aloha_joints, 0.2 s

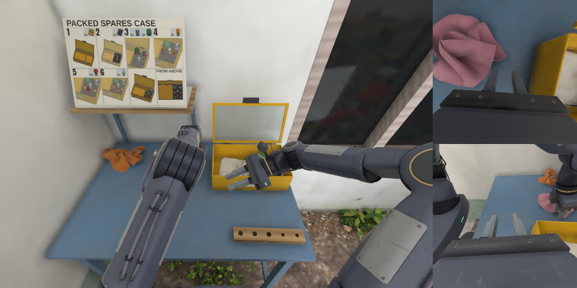R joints 18 31 21 103 37 61 -118, 433 -47 195, -12 89 -45, 99 14 0, 33. L joints -36 67 -49 67 29 48 -5, 652 97 56, 26 0 -96, -1 -100 -1, 31. Torso joints 475. Base. Head 0 41. Camera 58 -1 696, 75 0 -66, 0 -100 0
[-0.622, 1.166, -0.855, 1.165, 0.498, 0.837, -0.091, 0.28, 0.321, 0.549, 0.371, 1.796, 0.646, 1.069, -2.059, 0.30, 0.475, 0.000, 0.000, 0.000, 0.001, 0.722]

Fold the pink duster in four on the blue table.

[-0.609, 1.179, -0.849, 1.149, 0.500, 0.832, -0.093, 0.28, 0.330, 0.567, 0.385, 1.801, 0.668, 1.074, -2.082, 0.30, 0.475, 0.000, 0.000, 0.000, 0.001, 0.722]
